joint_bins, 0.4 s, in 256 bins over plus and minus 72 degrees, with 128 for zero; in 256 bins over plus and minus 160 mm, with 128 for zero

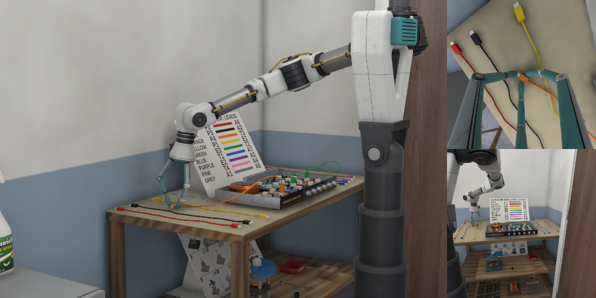R joints 74 11 -103 62 80 -59 -158, 700 0 855, 13 11 -99, -81 -56 -17, 24, tips 0 -18 198, 17 9 199, -16 9 199. Torso joints 496. Base. Camera -606 1649 1345, 55 -82 -15, -83 -56 0

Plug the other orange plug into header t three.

129 130 128 132 128 127 130 35 128 128 128 126 128 128 129 128 128 128 128 128 128
